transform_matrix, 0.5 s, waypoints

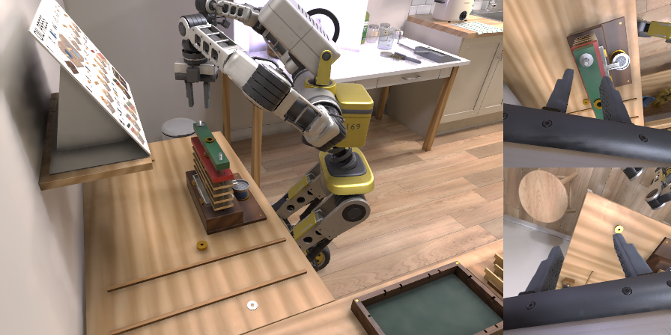R 420 -220 1098, 0 0 -100, -83 57 0, 67. L 413 155 1107, 0 -1 -100, -99 13 0, 35. Base. Camera 269 1125 1539, -1 -83 -56, -100 0 2
right matrix: -0.565 -0.825 0.003 0.420 -0.825 0.565 0.004 -0.220 -0.005 0.000 -1.000 1.098; gripper: 0.067
left matrix: -0.135 -0.991 -0.004 0.413 -0.991 0.135 -0.007 0.155 0.007 0.003 -1.000 1.107; gripper: 0.035
base: 0.000 0.000 0.000

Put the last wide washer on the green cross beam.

right matrix: -0.565 -0.825 0.002 0.422 -0.825 0.565 0.002 -0.218 -0.003 0.000 -1.000 1.098
left matrix: -0.140 -0.990 0.005 0.413 -0.990 0.140 0.001 0.156 -0.002 -0.005 -1.000 1.107
base: 0.000 0.000 0.202
